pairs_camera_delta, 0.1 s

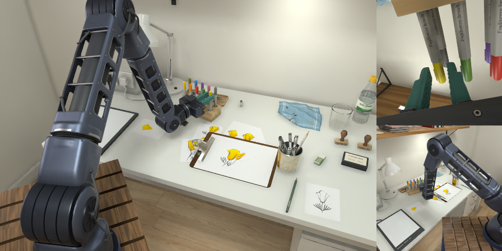R 88 -126 1384, 76 -47 44, -64 -45 63, 24. Camera 862, -3 -80 -60

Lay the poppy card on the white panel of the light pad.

position x=-9 y=+3 z=-8
